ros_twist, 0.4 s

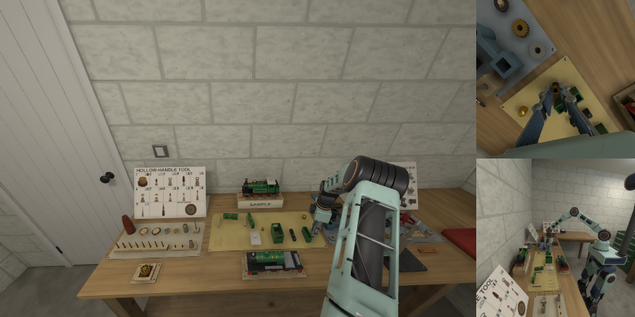R 541 -280 37, 1 -1 -100, -93 37 -2, 18. Base. Camera 11 132 759, 88 -3 -48, -3 -100 0

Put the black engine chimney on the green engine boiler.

twist: {linear: {x: -0.007, y: 0.015, z: 0.069}, angular: {x: 0.00, y: 0.00, z: 0.04}}
gripper: {position: 0.009}
cmd_vel: {linear: {x: 0.000, y: 0.000}, angular: {z: 0.000}}
